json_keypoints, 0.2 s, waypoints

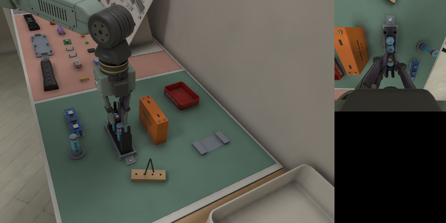R 649 15 85, 0 0 -100, -100 0 0, 16. Base. Camera 499 -463 551, 40 63 -66, 88 -47 9
{"arm": {"points": [649.3, 15.4, 205.0, 667.5, 15.5, 85.0, 631.0, 15.4, 85.0]}, "base": [0.0, 0.0, 0.000]}

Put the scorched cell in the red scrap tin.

{"arm": {"points": [649.2, 15.4, 236.1, 666.6, 15.5, 116.1, 632.1, 15.4, 116.0]}, "base": [-0.2, 0.0, 0.000]}
